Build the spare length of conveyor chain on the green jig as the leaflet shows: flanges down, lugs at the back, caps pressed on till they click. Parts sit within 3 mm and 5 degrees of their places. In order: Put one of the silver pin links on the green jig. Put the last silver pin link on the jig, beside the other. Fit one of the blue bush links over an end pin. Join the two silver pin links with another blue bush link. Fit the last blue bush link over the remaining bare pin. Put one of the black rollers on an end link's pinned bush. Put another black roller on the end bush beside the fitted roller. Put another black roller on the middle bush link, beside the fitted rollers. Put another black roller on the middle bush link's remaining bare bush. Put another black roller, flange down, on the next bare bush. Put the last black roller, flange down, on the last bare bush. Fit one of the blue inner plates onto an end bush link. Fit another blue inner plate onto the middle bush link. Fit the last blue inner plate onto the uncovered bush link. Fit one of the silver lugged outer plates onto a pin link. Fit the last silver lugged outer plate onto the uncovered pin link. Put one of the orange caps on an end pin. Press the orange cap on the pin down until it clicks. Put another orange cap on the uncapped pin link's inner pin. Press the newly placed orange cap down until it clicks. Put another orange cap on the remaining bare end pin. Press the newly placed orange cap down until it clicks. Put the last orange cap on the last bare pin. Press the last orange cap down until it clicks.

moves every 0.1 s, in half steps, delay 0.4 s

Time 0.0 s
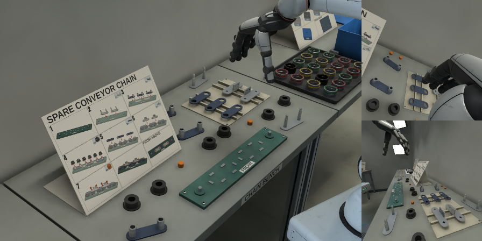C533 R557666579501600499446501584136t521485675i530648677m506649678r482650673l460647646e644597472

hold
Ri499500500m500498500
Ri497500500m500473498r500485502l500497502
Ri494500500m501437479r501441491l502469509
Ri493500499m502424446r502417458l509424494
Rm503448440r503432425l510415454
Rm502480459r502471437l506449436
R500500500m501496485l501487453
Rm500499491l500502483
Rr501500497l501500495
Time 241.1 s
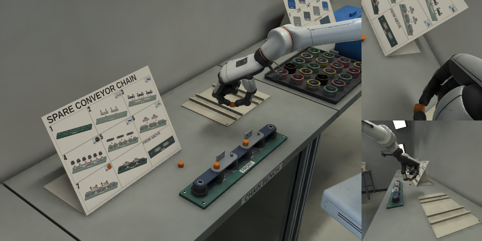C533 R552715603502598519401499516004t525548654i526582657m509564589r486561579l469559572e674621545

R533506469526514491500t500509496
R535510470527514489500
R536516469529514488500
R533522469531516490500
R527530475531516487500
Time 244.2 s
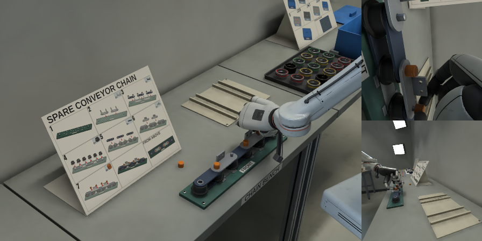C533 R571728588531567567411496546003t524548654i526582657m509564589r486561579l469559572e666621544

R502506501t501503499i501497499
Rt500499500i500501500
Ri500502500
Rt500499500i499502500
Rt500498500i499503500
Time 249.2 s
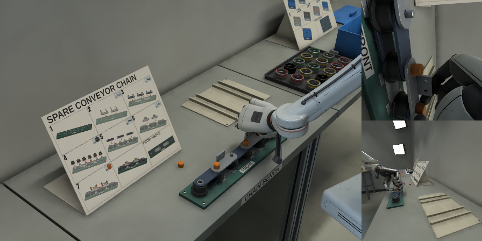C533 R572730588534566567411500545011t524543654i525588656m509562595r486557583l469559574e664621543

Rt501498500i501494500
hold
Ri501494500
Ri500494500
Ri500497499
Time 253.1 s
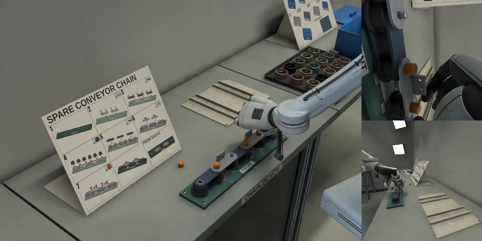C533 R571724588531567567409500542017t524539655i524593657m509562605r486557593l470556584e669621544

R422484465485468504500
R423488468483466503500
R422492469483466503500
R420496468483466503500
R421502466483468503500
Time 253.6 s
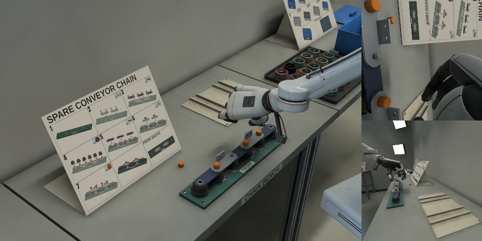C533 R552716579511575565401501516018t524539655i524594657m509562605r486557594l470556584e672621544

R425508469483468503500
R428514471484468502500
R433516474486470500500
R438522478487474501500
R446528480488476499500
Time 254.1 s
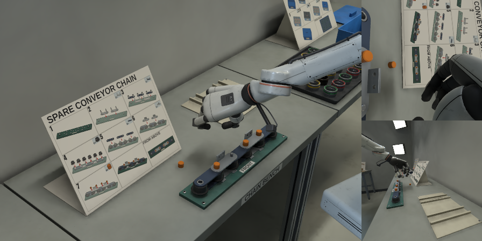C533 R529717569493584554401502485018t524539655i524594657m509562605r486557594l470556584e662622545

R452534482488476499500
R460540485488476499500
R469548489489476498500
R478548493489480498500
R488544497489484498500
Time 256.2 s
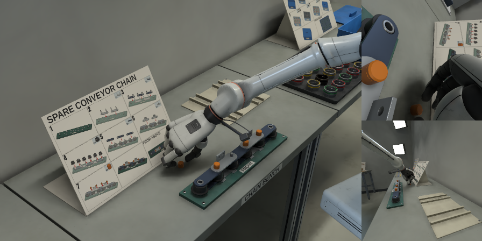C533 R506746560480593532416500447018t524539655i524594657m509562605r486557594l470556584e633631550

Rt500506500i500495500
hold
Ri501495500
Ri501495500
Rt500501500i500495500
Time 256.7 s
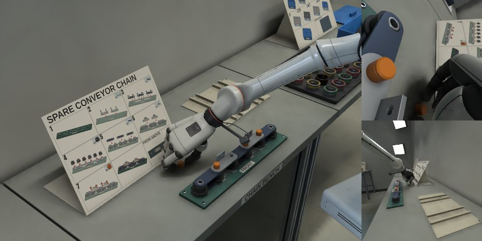C533 R506746560480593532416500446013t524542655i524592657m509562605r486557594l470556584e633631550

Rt500503500i500495500
Rt500504500i500495500
R502500501t500504500i500495500
Rt501502498i501497498m500500499r500500499l500500499
Rt501506496i501494496m500500496r500500496l500500496
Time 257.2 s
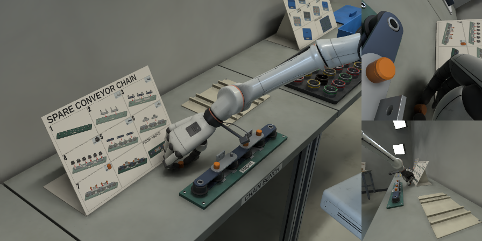C533 R506746560480593532416500446006t524546655i525585657m509561605r486557594l470556584e633631550

Rt502509495i502491495m500499495l501500496
Rt501505498i501495498m500500495r500500496l501501496
R503498499t500502499i500497499m500500495r500500496l501501496
Rm500500496r500500496
Rm500500496r500501496l500501497
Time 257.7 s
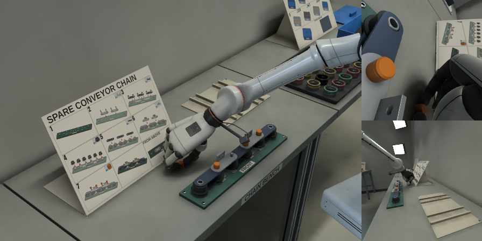C533 R506746560480593531416500446003t525548654i526583656m509561602r486557590l470556581e633631550

Rm500500496r499501496l500501497
Rt501505499i501496499m500500496r499501496l500501497
Rm500501496r499501497l500501497
R501498498
Rm500502498r500502498
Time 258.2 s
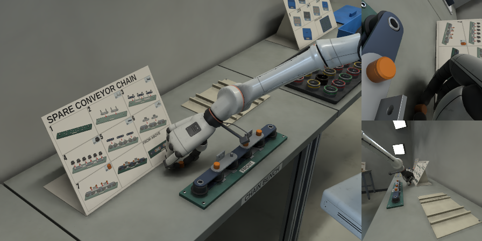C533 R506746560480593532416500446004t524547654i526583656m509561594r486557584l470558576e633631550

hold
hold
R503478499500498500500r499502499
R507456500
R527438499500494500500t500505498
R548434496500490500500
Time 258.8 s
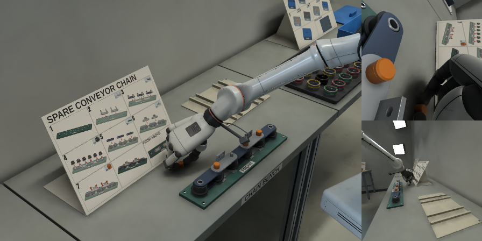C533 R506746560480593531416500446005t525547655i526583657m509563590r486559580l469559573e633631550

R563432496502488501500i500495497
R573436496500488500500t501506498i501494497m500500499l500501500
R579438493499488497500i501493497
R581444494499488497500t501508497i501492496
R585454495499488497500t501509497
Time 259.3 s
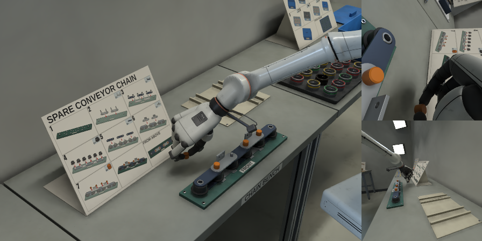C533 R512732559477592531419499442005t524547654i526583657m509564590r485561580l469559573e646626549

R587468493499488497500t501510496i502491495
R577502494502488497500
R560534497501488496500i502491496
R534548499499492497500
R516544501499494497500
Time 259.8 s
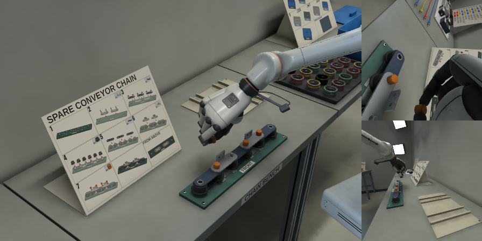C533 R534717557472592528426498432004t524548654i526582656m509563589r485561580l468560573e671621545

R506526502t501507497i501492496l501500499
Rt501504499i500495498m500501500r500501499
Rt501503499i500496498
hold
R502500501
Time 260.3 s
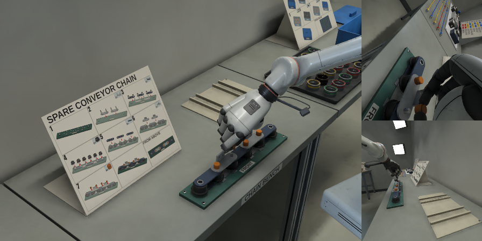C533 R544726556471592526432500426004t524548654i526582656m509563589r485561580l468560573e673621545

R501504498l500500501
R501508498499500502500
R503510499
R502510501
R502510501
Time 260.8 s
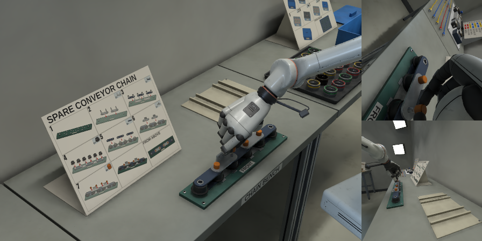C533 R544726556472592526432500426005t525547655i526582656m509564589r485561579l469560572e673621545

R502510501
hold
hold
hold
R503498499
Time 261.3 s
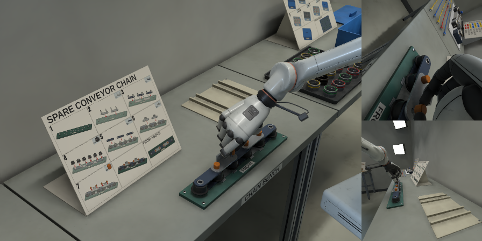C533 R544729555471592525432499426005t525547655i526582656m509564589r485561579l468560572e672621545

Rt501506498i501495498m500499501r500500501l501499500
R502504501501500503500t501508497i501493497
R502508501t501506498i501495498l501500500
Rt500502499i500498499m500501499r500500499l500501500
Rt500499500i500501500
Rt500498500i500502500
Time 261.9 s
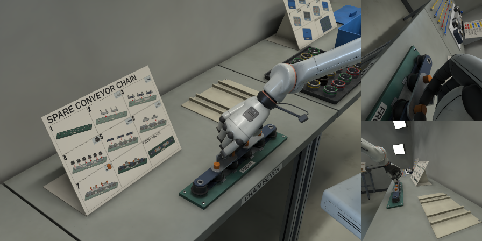C533 R544730555470592526432499426005t525547655i526582656m509564590r486561580l469559573e672621545

Rt500498500i500502500
Rt500497500i499502500
Rt500496500i499503500
Rt500498500i499504500m500499503r500499502l500499502
Rt500501500m500499508l502496504
Ri500502500m500499508r500497508l501498504
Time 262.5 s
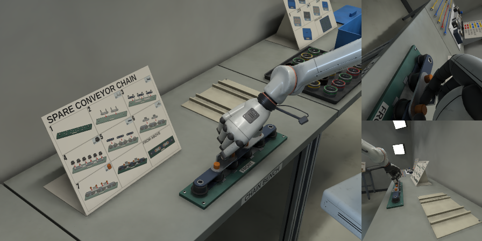C533 R544731555470592526432499426009t524544655i525585657m509565589r486561579l468560572e671621545

Rm500500509r500498505l501498507
R501492503502500501500m500499508r500496506l501499506
R501486503503500499500t500503500i500497500m500499507r500499508l501499507
R501488503t500505500i500495500
R502494501i501495500
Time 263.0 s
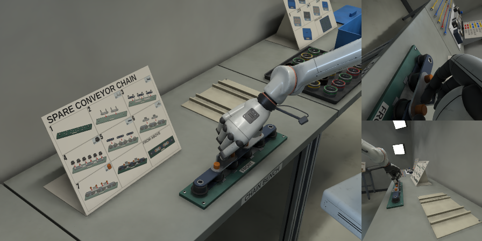C533 R544731555470592526432499426011t524544655i525589657m509563598r486558586l469557578e671621545

Rt500503500i501494500
Rt500498500i501495500
R502498501t500499499i500499499
Rt501506497i501495496m500500498r500500498l501500498
Rt502513495i502489494m500499495r500500496l501500496
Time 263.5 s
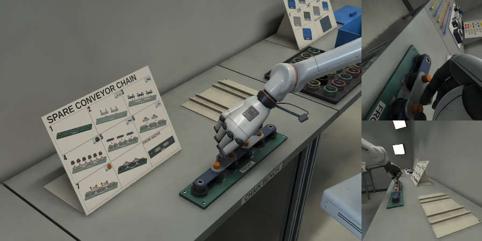C533 R544729556470592527432500426004t524548655i526584657m509562605r486557594l469556585e672621545

Rt501511496r500500496
Rm500500495r500500496l501501496
Rt501511496i501489495m500500495r500500496l501501496
Rt502512495i502488494r500501496
R502502501t502513495i502487494m500500496r500501496l500501497
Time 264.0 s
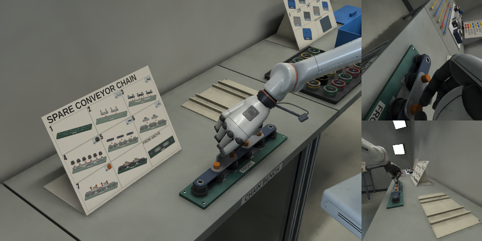C533 R544729556470592527432500426001t524549654i526581656m509561601r486557590l470556581e672621545

R502504501
R502508501t502514494i503486493m500501497r499501497l500501497
R502512501
R502516501t503516493i503485492m500501498r500502498l500501498
R502518501m500501498r500502498
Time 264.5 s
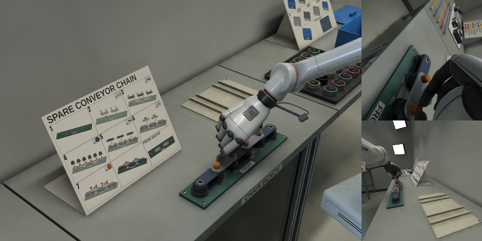C533 R544729556470592527432500426001t524549654i526581656m509562594r486558584l470558576e672621545

hold
R502518501t503517493i503484492m500501498r499502498l500500499
Rt502513495i502488494r500501499
Rt501504498i501496498m500500501
Rt500499500i500501500r500499501l500500501
Rt500498500r500499501
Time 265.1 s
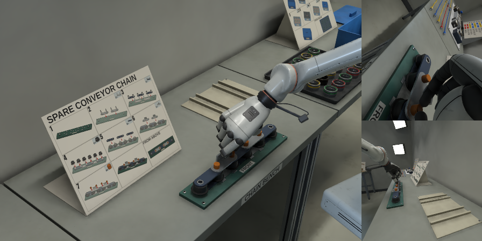C533 R544729556470592527432499426002t523549654i526581656m509563590r486560581l469559573e672621545

Rt501498501i500502501
Rt501497502i499503501l501500500
Rt501496501i499503500
Ri499504500
hold
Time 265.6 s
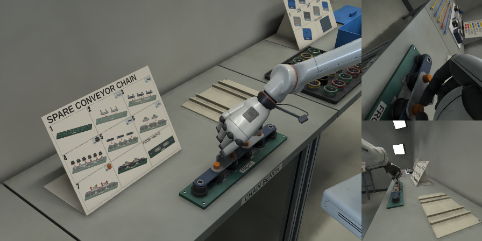C533 R544731556471592527432500426006t523547653i526583656m509563591r486560581l468559574e671621546

Rt500501500
Rt500502500i500502501
Rt501507501i500498502m499498514r500497512l501496511
Ri500497502
Rt501500500i500496501l501498508
Ri501495500
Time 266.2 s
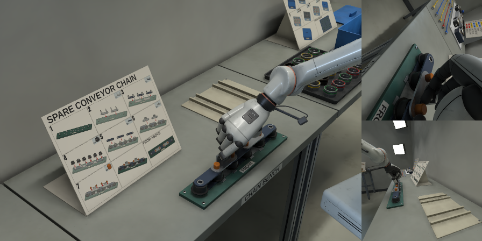C533 R544731556470592527432500426010t523544654i525586655m509563591r486560581l469559574e671621546

R502502501i500495500
Rt500504499i500498499
Rt501511496i501493496m500501497r500501497l500501497
Rt502517493i503487493m500500495r500500496l501500496
Rt502517492i503485492r500500496l501501496
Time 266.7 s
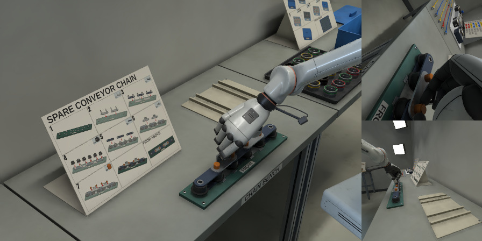C533 R544731556470592527432500426006t524545655i526583657m509561605r486557593l470555584e671621546

Rt502517493m500500495r500500496l501501496
Rm500500496r500500496
Rm500500496r500501496l500501497
Rm500500496r500501496l500501497
Rm500500496r500501496l500501497
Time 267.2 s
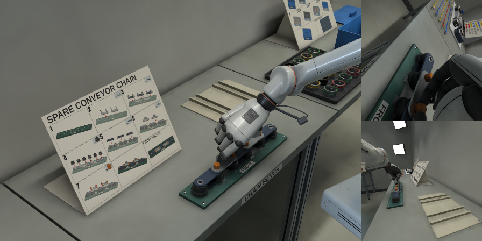C533 R544731556470592527432500426002t525548654i526582656m509561599r486557588l470556579e671621546

R503498499m500500496r499501496l500501497
R503494499m500501497l500501497
R502492501m500501497r499502498l500501498
hold
Ri503485492m500502499r500502499
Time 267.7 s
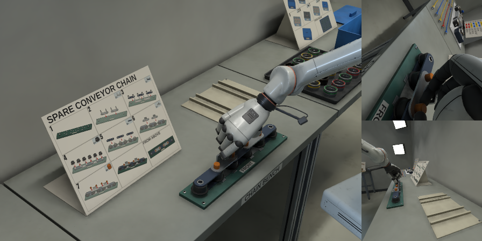C533 R544731556470592527432500426002t524548654i526582656m509562592r486558582l470558574e671621546

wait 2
R503498499t501508496i502492496m500499500
R503500499t499500500i500499500r500499500
Rt500499500i500501500
Rt500499500i499501500
Rt500498499i499502499
Rt500498499i499502499
